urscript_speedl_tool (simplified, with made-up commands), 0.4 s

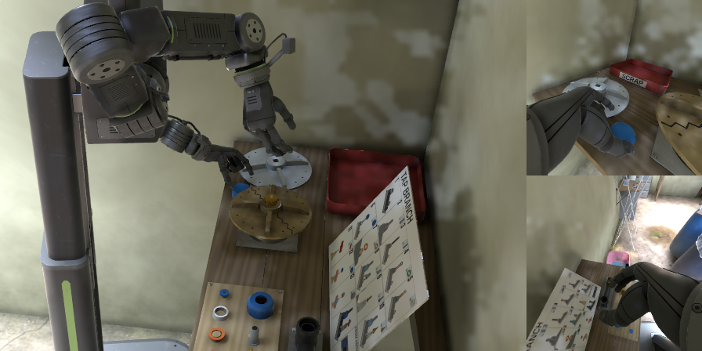R 91 776 1178, 60 77 20, -21 39 -90, 40, tips 12 13 104, 20 66 105, 5 66 105, -8 34 55, -18 32 50. L 13 1228 1658, 56 67 -49, -66 0 -75, 42, tips 13 -2 105, 13 -77 105, 5 -36 62, -8 -33 54, -18 -33 49. Base. Camera 1279, 3 59 81, 100 -6 0

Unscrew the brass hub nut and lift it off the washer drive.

right: speedl(in_tool([-0.001, -0.001, 0.000, 0.00, 0.00, 0.00]), a=5)
right: rq_move(129)
right: set_thumb([0.000, 0.000, 0.000])
right: set_index([0.000, 0.000, 0.000])
right: set_middle([0.000, 0.000, 0.000])
right: set_ring([0.000, 0.000, 0.000])
right: set_little([0.000, 0.000, 0.000])
left: speedl(in_tool([0.080, -0.140, -0.101, 0.47, 0.06, -0.40]), a=5)
left: rq_move(121)
left: set_thumb([0.000, 0.000, 0.000])
left: set_index([0.000, 0.000, 0.000])
left: set_middle([0.000, 0.000, 0.000])
left: set_ring([0.000, 0.000, 0.000])
left: set_little([0.000, 0.000, 0.000])
set_base([0.000, 0.000, 0.000])
